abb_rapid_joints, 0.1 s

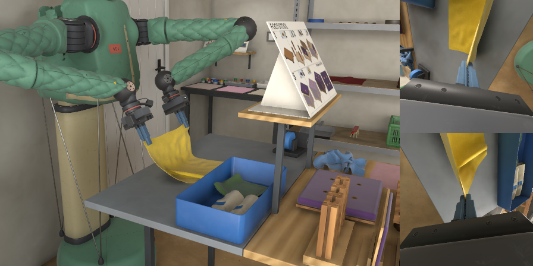R joints 83 76 -112 144 35 -68 -8, 519 -321 946, 48 0 -88, 88 0 48, 2. L joints 95 17 -120 133 -132 82 36, 520 -48 946, 48 0 -88, -88 0 -48, 2. Torso joints 762. Base. Camera 1311 -1423 1385, -44 85 -28, 88 47 2
T_ROB_R: MoveAbsJ [82.7,76.4,-112.0,144.3,34.8,-68.3,-8.5], vmax, fine, tool0;
T_ROB_R: g_MoveTo 1.9;
T_ROB_L: MoveAbsJ [95.5,17.0,-119.7,133.3,-131.9,81.7,35.9], vmax, fine, tool0;
T_ROB_L: g_MoveTo 1.9;
Set_torso [761.9];
Set_base [0.0,0.0,0.0];

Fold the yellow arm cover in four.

T_ROB_R: MoveAbsJ [88.8,78.4,-109.9,142.9,49.2,-69.5,-16.6], vmax, fine, tool0;
T_ROB_R: g_MoveTo 1.1;
T_ROB_L: MoveAbsJ [98.3,17.4,-115.1,131.0,-121.3,78.7,30.4], vmax, fine, tool0;
T_ROB_L: g_MoveTo 0.0;
